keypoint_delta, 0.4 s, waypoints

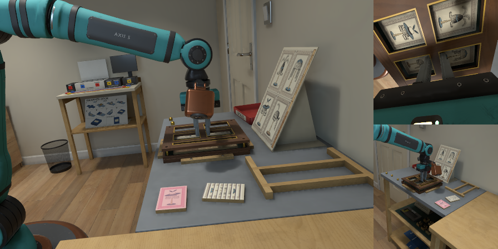R 22 245 738, 0 100 0, 100 0 2, 20. Camera 293, -3 28 96, 99 11 0

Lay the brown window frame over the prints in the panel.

R500512500510500500490500500
